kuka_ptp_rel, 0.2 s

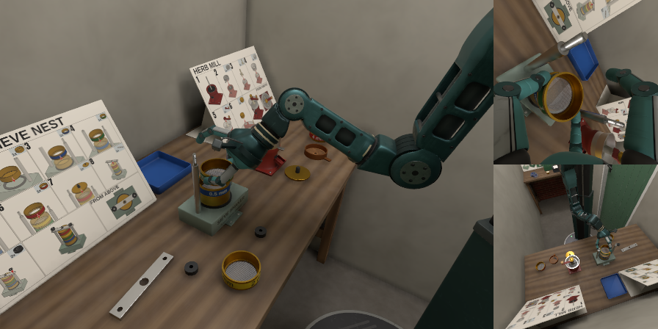R joints -55 6 109 26 -80 60, 347 417 161, 60 52 -60, 80 -44 42, 96, tips 0 -54 152, 53 31 153, -46 27 153. Torso joints 731. Base. Camera -283 537 577, 79 -26 -55, -28 -96 3

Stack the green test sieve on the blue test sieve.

PTP_REL {A1 0.36, A2 1.15, A3 -2.49, A4 0.20, A5 1.22, A6 -0.96}
GRIP(80.7)
